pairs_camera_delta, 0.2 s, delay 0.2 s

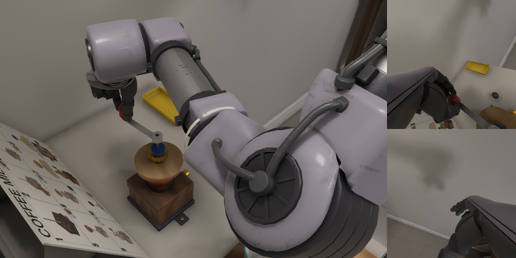R 556 -502 925, -2 71 70, -52 -61 60, 96, tips 15 -12 123, 26 105 124, 5 106 125, -16 106 122, -40 102 103. L -131 -39 695, -2 72 70, 35 66 -67, 19, tips 15 -29 124, 22 -64 125, 5 -62 125, -12 -43 55, -28 -41 50. Base. Camera 1455, 2 -71 -70

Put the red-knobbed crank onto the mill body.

R: position x=+0 y=+0 z=+0 | L: position x=-1 y=+2 z=+4 grip=-15 thumb thumb_x=+1 thumb_y=-18 thumb_z=-5 index index_x=-1 index_y=+10 index_z=-3 middle middle_x=+0 middle_y=+9 middle_z=-3 ring ring_x=+0 ring_y=+0 ring_z=+0 little little_x=+0 little_y=+0 little_z=+0 | base forward=+0 left=+0 turn_left=+0.0
